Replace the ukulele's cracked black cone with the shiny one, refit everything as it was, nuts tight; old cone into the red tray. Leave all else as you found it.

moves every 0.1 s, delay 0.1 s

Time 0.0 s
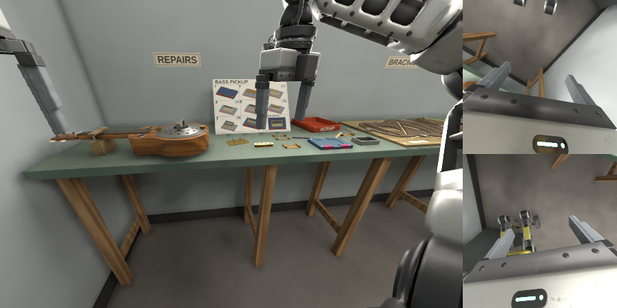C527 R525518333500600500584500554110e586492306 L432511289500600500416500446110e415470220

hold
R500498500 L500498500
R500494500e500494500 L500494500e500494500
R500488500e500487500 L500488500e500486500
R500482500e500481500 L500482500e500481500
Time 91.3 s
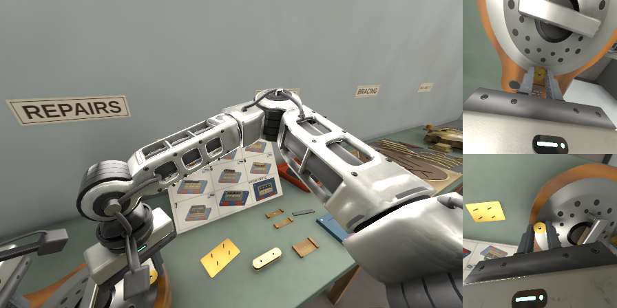C527 R459583289500600500427500432023e519512326 L420583271500600500536500407023e380513213

R500500500500558500500 L499500500500559500500
R500500500500558500500 L499500500500558500500e499504500
R500500500500558500500 L500500500500558500500
R500500500500549500500 L500500500500549500500
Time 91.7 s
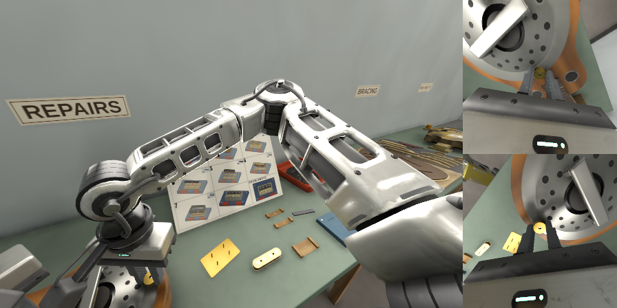C527 R459583289500600500401500514023e519508325 L420583271500600500450500413023e379515212

R500500500500532500500 L500500500500532500500e500500500
R500500500500517500500 L500500500500516500500
L500500500500506500500
hold
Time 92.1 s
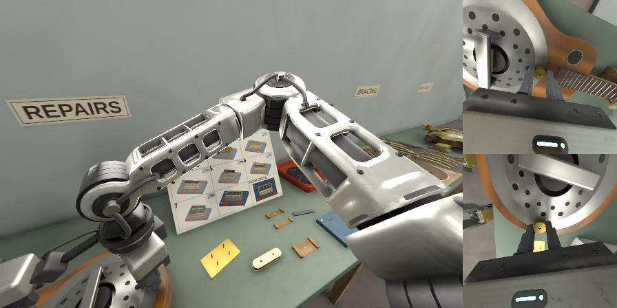C527 R459583289500600500421500562023e519506324 L420583271500600500413500450023e379516212

R500500500500500500500
hold
R500500500500500500511 L500500500500500500511
hold
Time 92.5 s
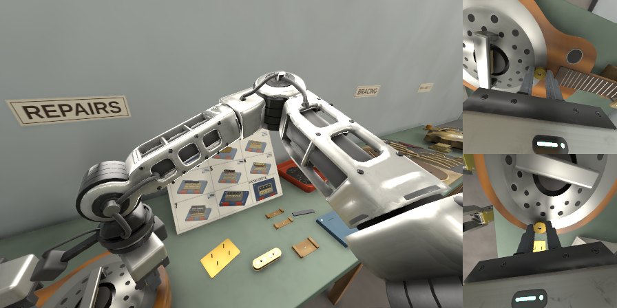C527 R459583289500600500422500563023e519505324 L420583271500600500413500451029e379516212

hold
hold
R500500500500490500500 L500500500500490500500
R500500500500473500500 L500500500500473500500
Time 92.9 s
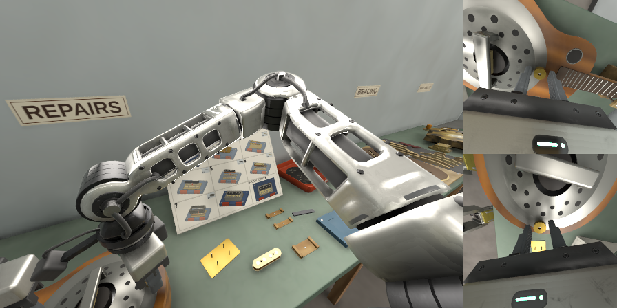C527 R459583289500600500421500561034e519505324 L420583271500600500414500449034e379516212

R500500500500458500500 L500500500500459500500
R500500500500449500500e501507503 L500500500500449500500e501495500
R500500500500444500500 L500500500500443500500
R500500500500442500500 L500500500500442500500
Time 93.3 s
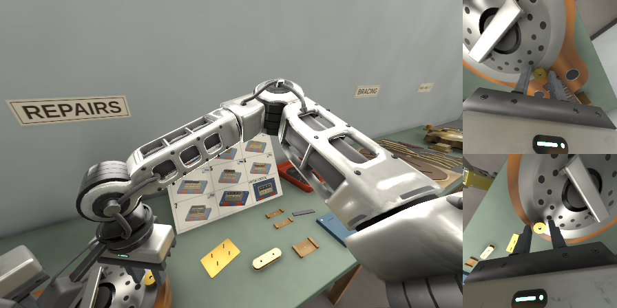C527 R459583289500600500400500499034e519508325 L420583271500600500463500407034e379515212

R500500500500441500500 L500500500500442500500e501495499
R500500501500441500500 L499500500500441500500
R500500500500442500500 L500500500500441500500e502494500
R500500500500442500500 L500500500500442500500
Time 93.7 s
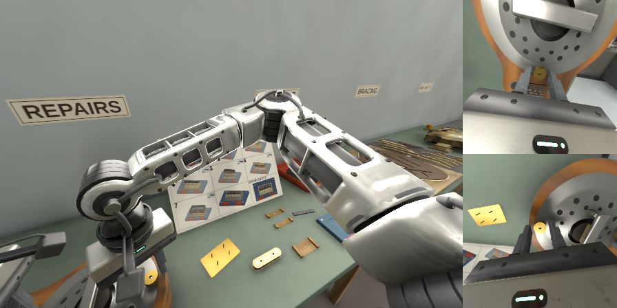C527 R459583290500600500438500422034e519513327 L420583271500600500549500413034e380513212

R500500500500442500500e499505501 L500500500500442500500
R500500500500442500500 L500500500500442500500
R500501500500441500500 L500500500500442500500e502493500
R500501500500441500500 L500500500500442501500
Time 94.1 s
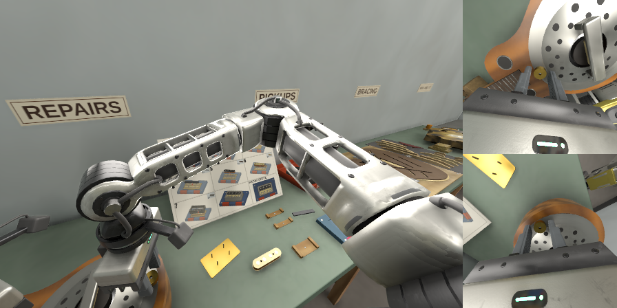C527 R459583289500600500521500402034e519516328 L420583271501600500599499483034e380511212

R500500500500442500500 L500500500500441501500
R500500500500442500500 L500500500500441500500
R500500500500442500500e501503501 L500500500500442500500e503492500
R501500500500442500500 L500500500500442500500
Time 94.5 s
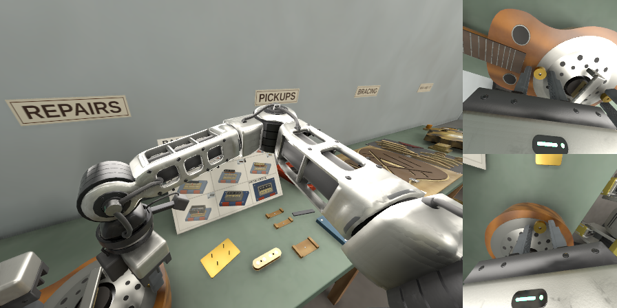C527 R459583290500600500589500455034e520519328 L420583271500600500575500566034e381509213

R500500500500442500500 L500499500500442500500
R500500500500441500500 L500500500500442500500e503492501
R500500500500441500500 L500500500500441500500
R500500500500442499500 L501500500500441500500
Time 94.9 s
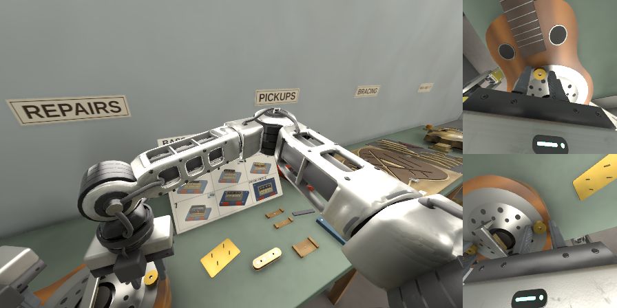C527 R460583290500600500591500541034e520521329 L420583271500600500496500600034e383505213

R500500500500452499500 L500500500500451500500
R499500500500468500500 L500500500500469500500
R500500500500483500466 L500500500500484500466
R500500500500494500500 L500500500500494500500
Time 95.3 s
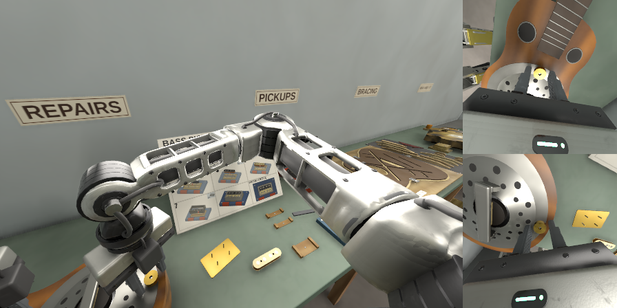C527 R459583290500600500550500586031e519524329 L420583271500600500439500579034e384503213

hold
hold
R500500500500510500500 L500500500500510500500e501498501
R500500500500527500500 L500500500500526500500
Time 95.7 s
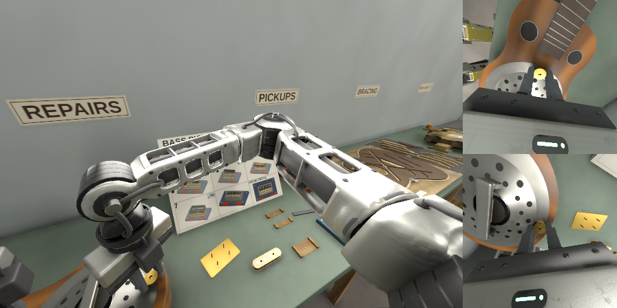C527 R459583289500600500550500587023e519524329 L420583271500600500438500579023e384503213

R500500500500542500500e500493499 L500500500500542500500
R500500500500551500500 L500500500500552500500
R500500500500556500500 L500500500500556500500
R500500500500558500500 L500500500500558500500e498506500
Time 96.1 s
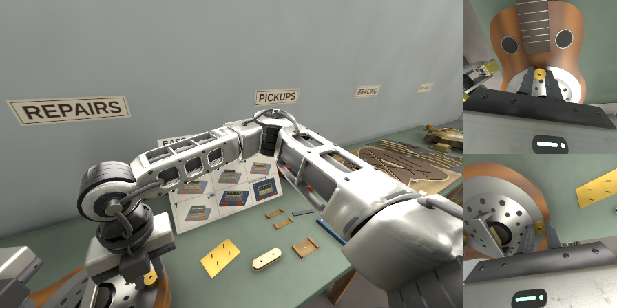C527 R459583289500600500593500538023e520522329 L420583271500600500500500600023e383505213

R500500500500559500500 L500500500500559500500
R500500500500559500500 L500500500500558500500
R500500500500558500500e500492498 L500500500500558500500e498505500
R500500500500558500500 L500500500500558500500
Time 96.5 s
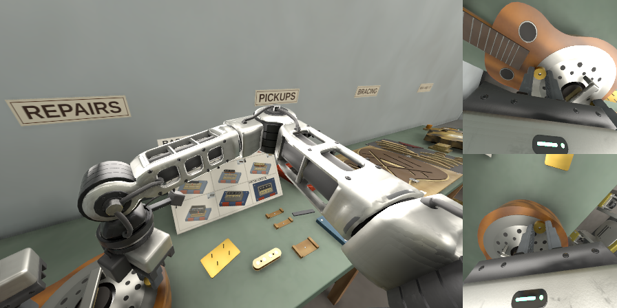C527 R459583289500600500587500451023e520520329 L420583271500600500577500563023e381508213

R500500500500558500500 L500500500500559500500
R500500500500558500500 L500500500500559500500e498505499
R500500500500559500500 L500500500500558500500
R500500500500559500500 L500500500500558500500
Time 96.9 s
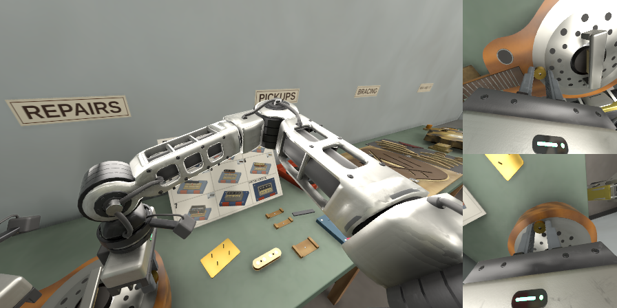C527 R459583289500600500518500402023e520517328 L420583271500600500598500479023e381510213

R500500500500558500500e499490497 L500500500500558500500e499504499
R500500500500558500500 L500500500500559500500
R500500500500559500500 L500500500500559500500
R500500500500559500500 L500500500500558500500e498504499
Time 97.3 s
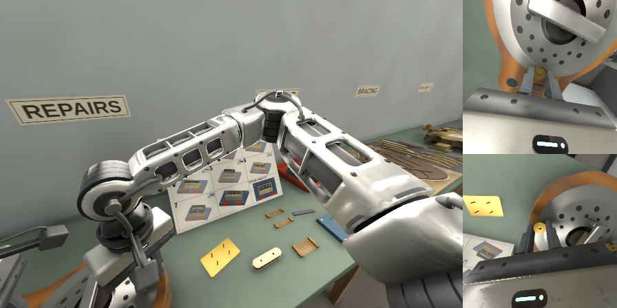C527 R459583289500600500435500424023e520513327 L420583271500600500546500411023e380512213

R500500500500558500500 L500500500500558500500
R500500500500558500500 L500500500500558500500e499502499
R500500500500558500500 L500500500500558500500
R500500500500558500500e499488495 L500500500500559500500
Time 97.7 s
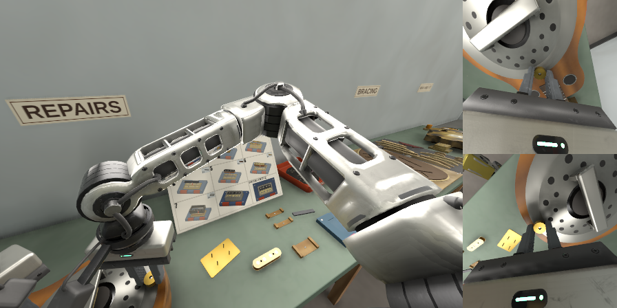C527 R459583289500600500400500503023e519510326 L420583271500600500460500408023e379514212

R500500500500549500500 L500500500500549500500
R500500500500532500500 L500500500500532500500
R500500500500517500500 L500500500500517500500
hold
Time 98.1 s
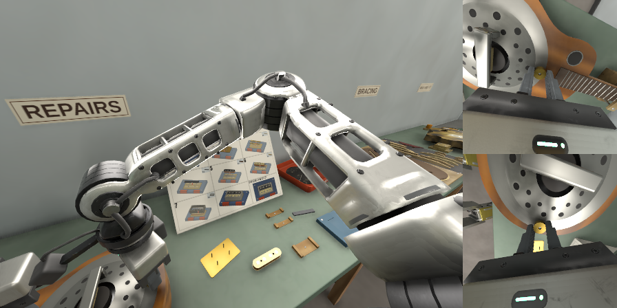C527 R459583289500600500420500560023e519505324 L420583271500600500414500449023e379516212

R500500500500501500500
hold
hold
R500500500500500500511 L500500500500500500511
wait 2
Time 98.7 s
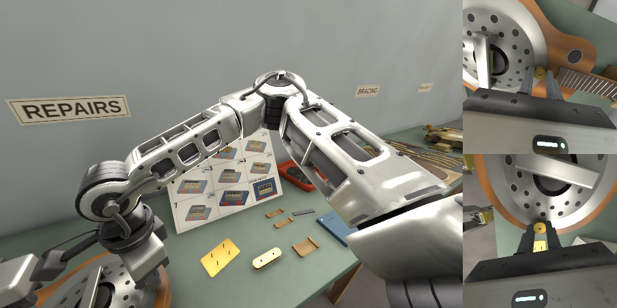C527 R459583289500600500422500563029e519505324 L420583271500600500413500451023e379516212

hold
R500500500500490500500 L500500500500490500500e500496499
R500500500500473500500 L500500500500473500500
R500500500500458500500 L500500500500459500500
